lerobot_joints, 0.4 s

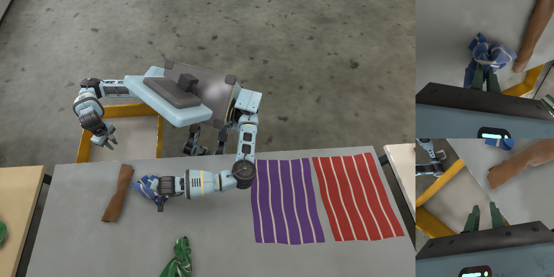R joints 133 74 -74 120 106 -102 -40, 427 -343 969, 9 11 -99, 100 -3 9, 24. L joints 134 17 -90 83 109 -74 65, 553 -25 926, 0 -38 -93, 1 -93 38, 9. Torso joints 299. Base. Camera 707 327 2000, -41 -20 -89, -34 94 -5
{"right_j1.pos": 133.0, "right_j2.pos": 73.8, "right_j3.pos": -73.6, "right_j4.pos": 119.8, "right_j5.pos": 105.6, "right_j6.pos": -101.8, "right_j7.pos": -39.6, "right_grip.pos": 22, "left_j1.pos": 134.3, "left_j2.pos": 17.2, "left_j3.pos": -90.2, "left_j4.pos": 83.1, "left_j5.pos": 108.9, "left_j6.pos": -73.8, "left_j7.pos": 65.4, "left_grip.pos": 8, "t1.pos": 299.0, "forward.pos": 0.0, "left.pos": 0.0, "turn_left.pos": 0.0}

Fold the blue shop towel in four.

{"right_j1.pos": 133.3, "right_j2.pos": 73.7, "right_j3.pos": -73.5, "right_j4.pos": 119.7, "right_j5.pos": 105.8, "right_j6.pos": -102.1, "right_j7.pos": -39.5, "right_grip.pos": 22, "left_j1.pos": 131.9, "left_j2.pos": 25.3, "left_j3.pos": -91.0, "left_j4.pos": 89.5, "left_j5.pos": 107.6, "left_j6.pos": -72.0, "left_j7.pos": 63.1, "left_grip.pos": 5, "t1.pos": 296.7, "forward.pos": 0.0, "left.pos": 0.0, "turn_left.pos": 0.0}
